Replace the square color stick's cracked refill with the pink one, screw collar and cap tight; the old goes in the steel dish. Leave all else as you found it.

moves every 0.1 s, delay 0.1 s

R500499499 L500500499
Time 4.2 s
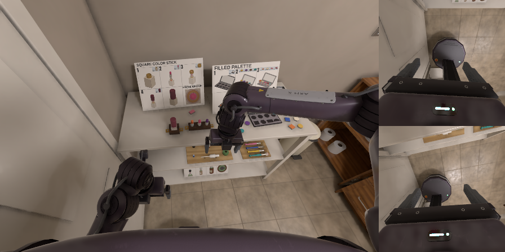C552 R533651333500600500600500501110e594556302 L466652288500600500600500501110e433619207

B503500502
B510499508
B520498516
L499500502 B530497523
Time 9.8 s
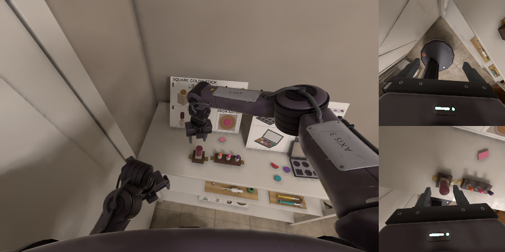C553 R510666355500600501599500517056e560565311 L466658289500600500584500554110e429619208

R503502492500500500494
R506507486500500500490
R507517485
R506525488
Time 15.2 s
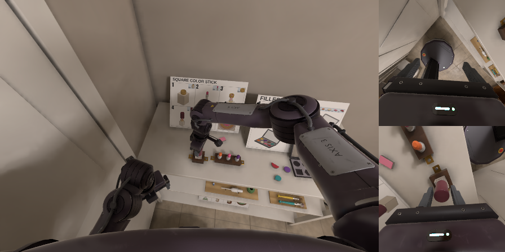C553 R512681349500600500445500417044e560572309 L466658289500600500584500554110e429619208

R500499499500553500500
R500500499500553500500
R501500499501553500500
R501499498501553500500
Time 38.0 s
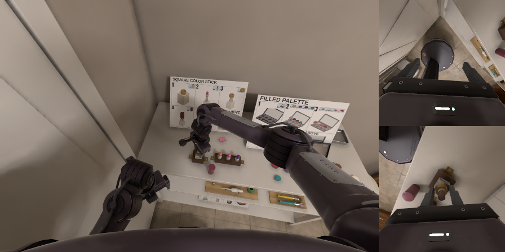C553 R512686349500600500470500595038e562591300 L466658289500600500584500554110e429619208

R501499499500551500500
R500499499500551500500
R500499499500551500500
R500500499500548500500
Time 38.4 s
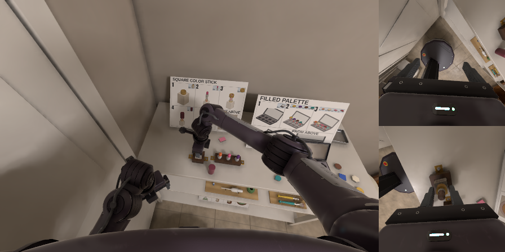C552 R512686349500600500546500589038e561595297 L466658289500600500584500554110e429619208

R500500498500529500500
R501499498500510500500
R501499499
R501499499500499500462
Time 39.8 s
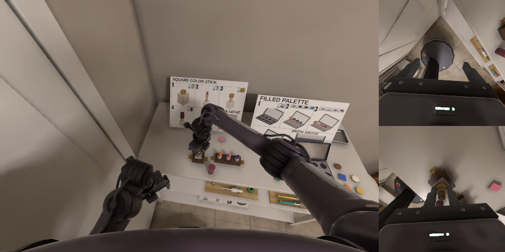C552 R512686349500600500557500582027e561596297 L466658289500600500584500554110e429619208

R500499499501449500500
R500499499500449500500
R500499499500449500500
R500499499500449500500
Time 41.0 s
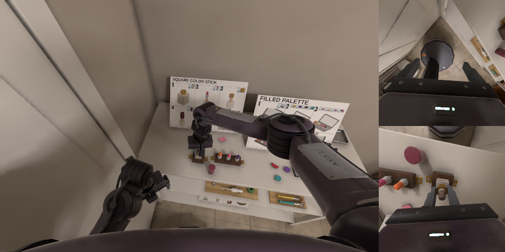C553 R512686349500600500404500470027e560581306 L466658289500600500584500554110e429619208

R500499498500449500500
R500499498500449500500
R500499498500449500500
R500499499500449500500
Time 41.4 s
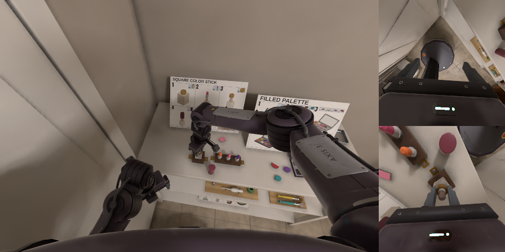C553 R512685349500600500445500416027e559577307 L466658289500600500584500554110e429619208

R501499499500449500500e491485505
R501499499500448500500
R501499499500452500500
R501496499500471500500
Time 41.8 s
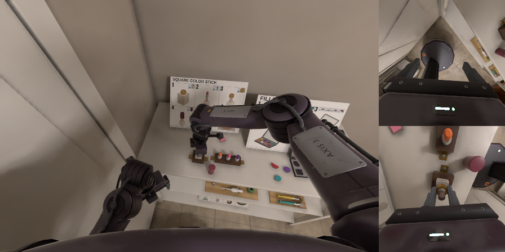C552 R512686349500600500521500402027e556570310 L466658289500600500584500554110e429619208

R500493499500490500500
R501493499
R501494498
R500496499
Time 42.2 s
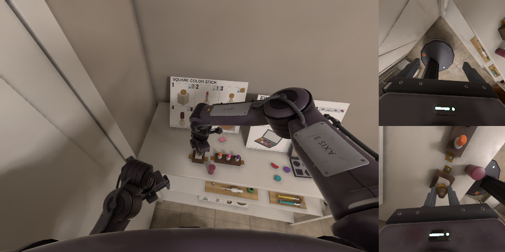C553 R512683349500600500537500407027e556567310 L466658289500600500584500554110e429619208

hold
hold
hold
R501494499
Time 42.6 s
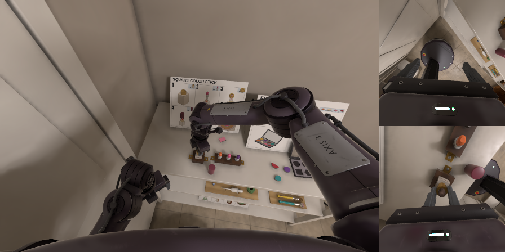C553 R512683349500600500537500407027e556566310 L466658289500600500584500554110e429619208

R501489499
R501485499
R501483498
R501481499
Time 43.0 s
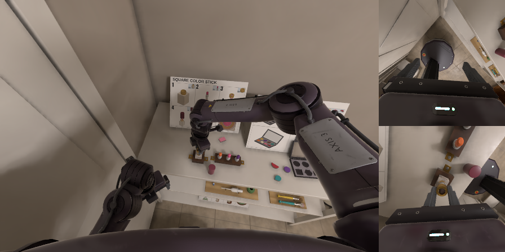C553 R512677349500600501537500407027e559562311 L466658289500600500584500554110e429619208

R502481498
R510478493
R520478485
R532486478
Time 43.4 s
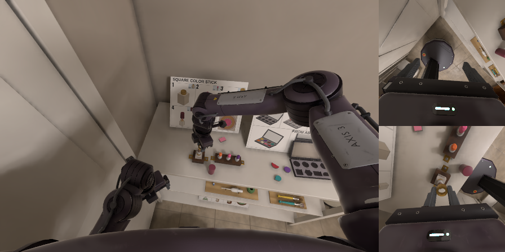C553 R515669347500600501537501407027e563557311 L467658289501600500584500554110e430619208

R541495472
R544500470
R544503470e542500485
R540511472e540510482
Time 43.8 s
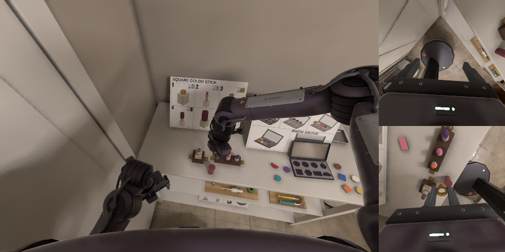C552 R535667334500600501537501407027e586552306 L466658289500600500584500554110e429619208

R534522476 Le500501502
R523531484
R511535492
R503534496
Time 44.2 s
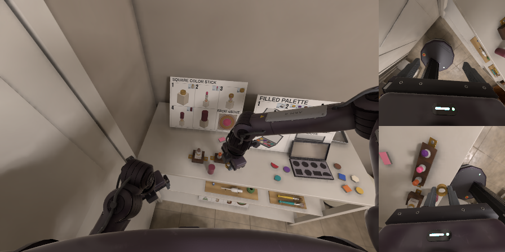C552 R545678327500600500537500407027e594557302 L466658290500600500584500554110e428619209

R500530498
R499528499
R500527499
R500522499
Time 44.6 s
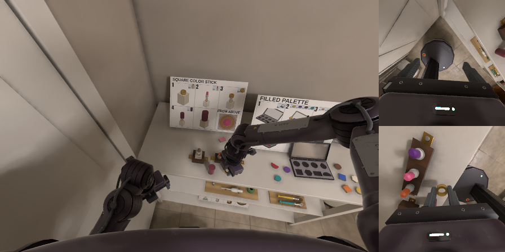C552 R546694327500600500537500407027e589568303 L466658289500600500584500554110e429619209

R500517499
R499512499
R499507499500500500513
R500503499
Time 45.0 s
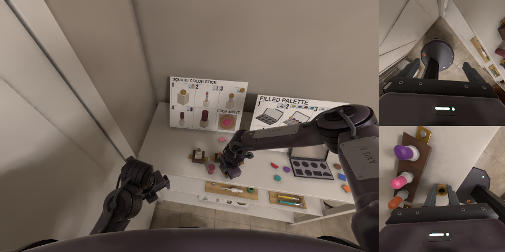C552 R546699327500600500537500407027e587571303 L466658289500600500584500554110e429619209

R500500499
R500500499
hold
hold
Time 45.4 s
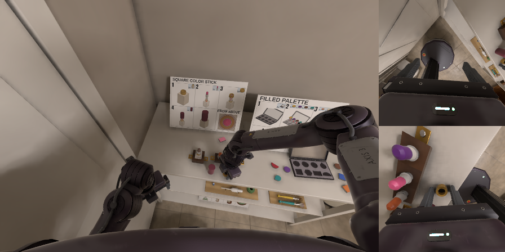C552 R546700327500600500537500407040e586572303 L466658289500600500584500554110e429619209

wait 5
R499499500
hold
hold
hold
R500493499
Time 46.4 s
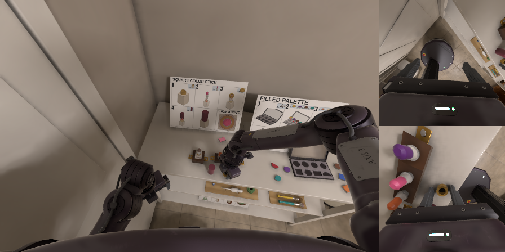C552 R546700327500600500537500407040e586572303 L466658289500600500584500554110e429619209

R500486499
R500479499
R500473498
R500469499
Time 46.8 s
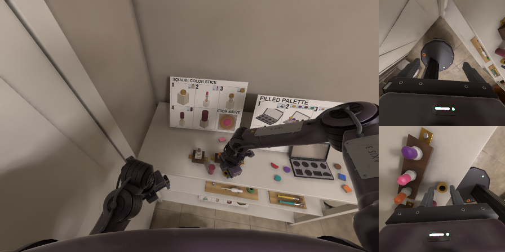C552 R546693327500600500537500407040e590566302 L466658289500600500584500554110e429619209

R500467499
R496463501
R491460505500500500497
R481464512
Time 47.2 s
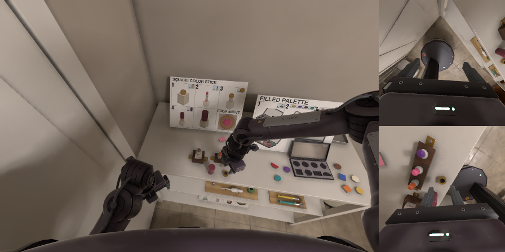C552 R545680327500600500537500407040e593559302 L466658289500600500584500554110e429619209

R469471519
R460483525
R456493528500500500494
R455498528
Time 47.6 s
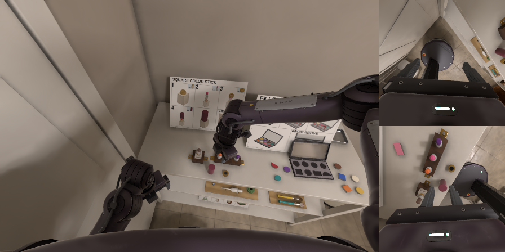C552 R533667336500600500537500407037e585554306 L466658290500600500584500554110e429619209

R457501527500500500500
R466510521
R476519514
R489525506
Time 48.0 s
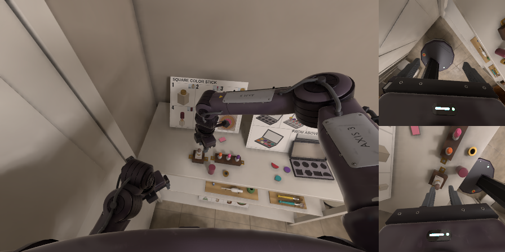C553 R514670348500600499537499407033e562561311 L467658289500600500584500554110e429619208

R498525501
R502522500
R502517499
R501511499
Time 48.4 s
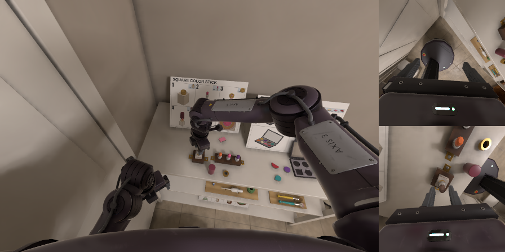C553 R512681349500600500537500407033e558567310 L466658289500600500584500554110e429619208

R501507499
R500503499
hold
hold
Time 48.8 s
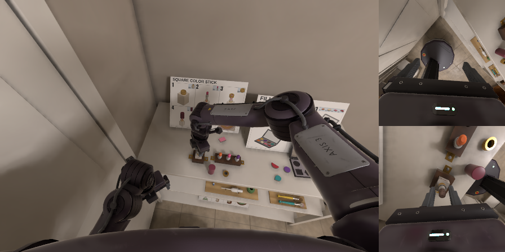C553 R512684349500600500537500407033e557569310 L466658289500600500584500554110e429619208

R501499499500500500494
hold
hold
hold
hold
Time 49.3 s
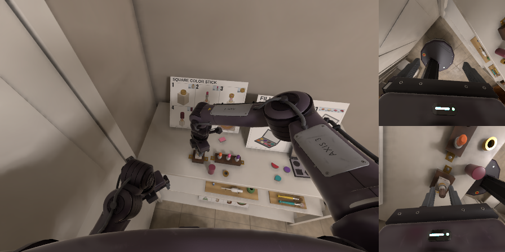C553 R512684349500600500537500407030e557569310 L466658289500600500584500554110e429619208

R501499498500500500494
hold
R500499499500500500494
hold
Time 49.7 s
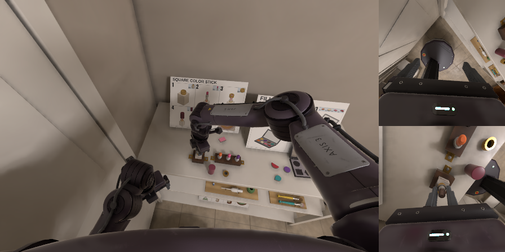C553 R512684349500600500537500407016e557569310 L466658289500600500584500554110e429619208

R501500499500500500494
hold
R501499499500500500494
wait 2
R500492499
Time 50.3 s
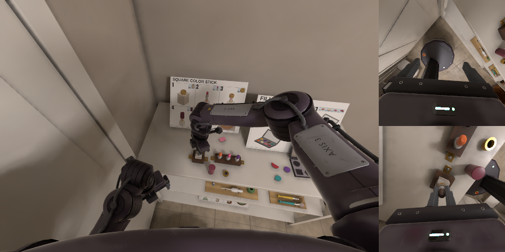C553 R512684349500600500537499407016e557569310 L466658289500600500584500554110e429619208

R500484498
R501478498
R502475498501501500500
R503468499500503500500
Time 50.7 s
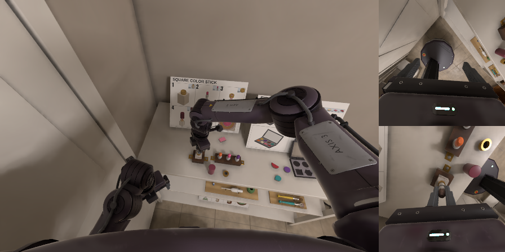C553 R512678349500600500537500407016e559565311 L466658289500600500584500554110e429619208

R507464498500508500500
R519468495500522500500
R531476493499535500500
R540487492499544501500
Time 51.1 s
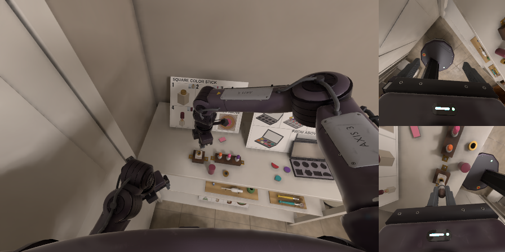C553 R516664348500600501520501402016e569557311 L467658289501600500584500554110e429619208

R544495492500550500500
R544500491500551500500
R543500491500551500500
R543500491500552500500e534504481
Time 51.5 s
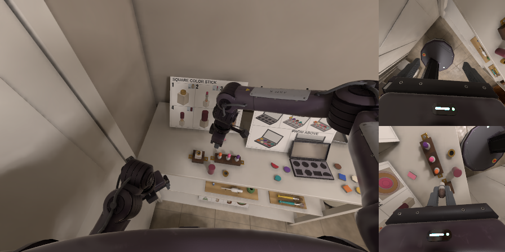C553 R534660345500600500450500414016e587559305 L466658289500600500584500554110e429619208

R543499491500552500500
R543499491499551500500
R543500491499551500500
R543500492500552500500
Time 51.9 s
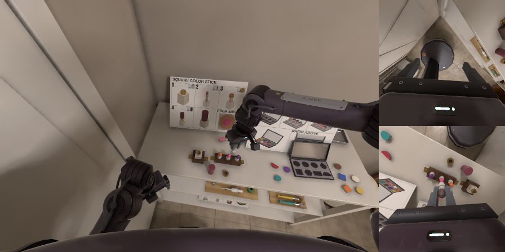C552 R554660342500600500403500476016e602560295 L466658289500600500584500554110e429619208

R543499491500552499500
R543499491500551499500
R542499492500551500500e518499478
R542500491500551500500e516498479
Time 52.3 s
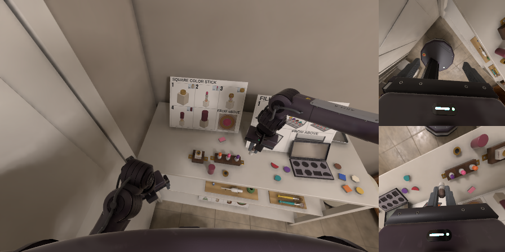C552 R573660339500600500415500552016e613562284 L466658289500600500584500554110e428619209

R542499492500550500500e514498480
R539499492500547500500
R534499492500542500500
R528499494500535500500
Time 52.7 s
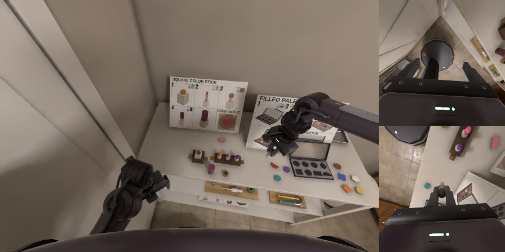C552 R594661335500600500483500599016e621561272 L466658290500600500584500554110e428619209

R522499495500527500500
R514499497500518499500
R508499497500511499500
R503499498500506500500
